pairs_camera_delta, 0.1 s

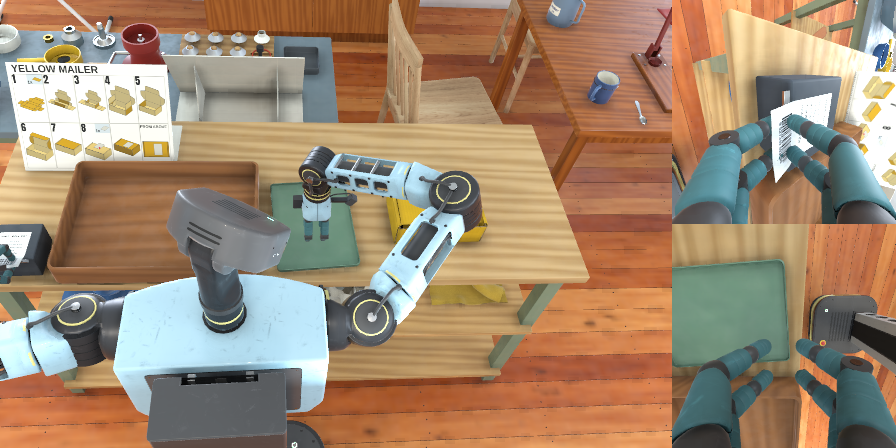R -51 14 1382, -6 61 79, 7 80 -60, 23, tips 18 -20 131, 19 19 131, -19 20 131, -19 -20 131. L -790 93 1362, -10 -5 99, -2 -100 -5, 3, tips 19 10 131, 19 -9 131, -19 -8 131, -19 10 131. Base. Camera 1275, 7 -60 -79

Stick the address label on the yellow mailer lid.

R: position x=+0 y=+0 z=+0 grip=+1 thumb thumb_x=+0 thumb_y=+0 thumb_z=+0 index index_x=+0 index_y=+0 index_z=+0 middle middle_x=+0 middle_y=+0 middle_z=+0 ring ring_x=+0 ring_y=+0 ring_z=+0 | L: position x=+1 y=+0 z=-2 rotation rx=+0.0 ry=-0.1 rz=-0.1 grip=-3 thumb thumb_x=+0 thumb_y=+1 thumb_z=+0 index index_x=+0 index_y=+4 index_z=+1 middle middle_x=+0 middle_y=-1 middle_z=+0 ring ring_x=+0 ring_y=-3 ring_z=+0 | base forward=+0 left=+0 turn_left=+0.0
